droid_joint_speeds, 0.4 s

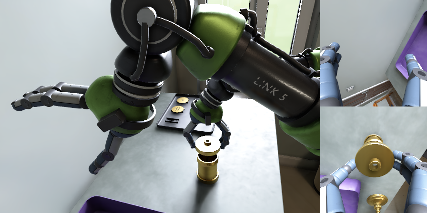R joints -30 9 86 -9 -56 -166, 527 19 146, -1 0 -100, -95 -32 1, 68, tips 0 -42 145, 12 44 146, -12 44 146. L joints 11 17 109 0 -103 0, 683 343 406, 87 18 -46, -45 -9 -89, 126, tips 0 75 145, 12 -74 147, -12 -74 147. Torso joints 805. Base. Camera 429 525 598, 37 -78 -51, -93 -36 -12

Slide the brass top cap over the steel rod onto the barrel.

[0.00, 0.02, -0.17, -0.02, 0.15, 0.03, 0.58, 0.000, 0.001, 0.004, 0.000, 0.000, 0.000, 0.000, 0.000, 0.000, 0.00, 0.00, 0.00, 0.00, 0.00, 0.00, 0.00, 0.000, 0.000, 0.000, 0.000, 0.000, 0.000, 0.000, 0.000, 0.000, 0.000, 0.000, 0.000, 0.000]
